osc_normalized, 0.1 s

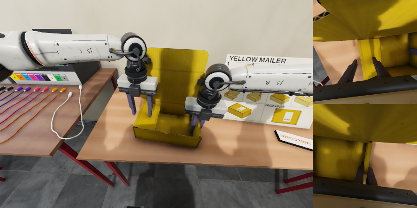R 427 -155 15, 1 0 -100, -14 -99 0, 9. L 461 77 81, 0 0 -100, -14 -99 0, 60. Base. Camera 153 3 414, 74 3 -67, 4 -100 0

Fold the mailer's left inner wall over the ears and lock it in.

[0.000, 0.000, 0.000, 0.000, 0.000, 0.000, 0.93, 0.002, 0.011, -0.062, 0.000, 0.000, 0.000, 0.22, 0.000, 0.000, 0.000]
